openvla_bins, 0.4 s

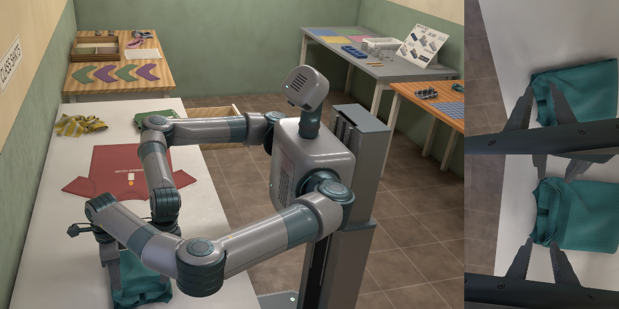R -202 348 1269, -10 86 49, -27 -50 82, 35. L -332 359 1238, 0 85 52, -28 -50 82, 34. Base. Camera 1805, 4 -87 -49

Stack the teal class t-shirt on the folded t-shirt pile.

111 98 177 113 127 123 78 112 100 175 113 127 125 79 128 128 128
